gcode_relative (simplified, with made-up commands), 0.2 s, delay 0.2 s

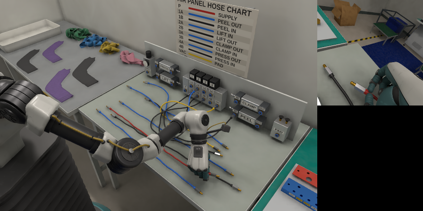R 244 -681 28, 2 -21 -98, -100 -9 0, 0, tips 18 36 107, 20 51 108, 7 44 63, -10 41 56, -21 41 51. Base. Camera -336 -771 854, 71 32 -63, 36 -93 -7

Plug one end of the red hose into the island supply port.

G91 G1 X3.0 Y1.1 Z1.7 A-0.6 B0.0 C0.5 S0.0
